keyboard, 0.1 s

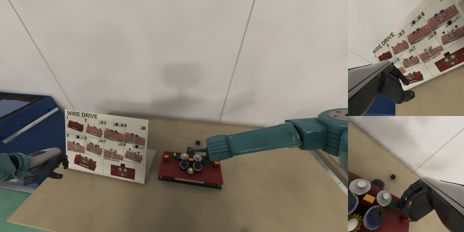R 161 496 337, 0 100 0, 39 0 92, 12, tips 6 33 122, 22 62 125, 5 57 124. L -409 434 237, -1 100 0, 10 0 -99, 9, tips 15 -29 125, 15 -64 125, 6 -44 74. Base. Camera 598, 0 61 79, 100 0 0

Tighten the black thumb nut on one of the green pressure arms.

R> a1 e4 x12
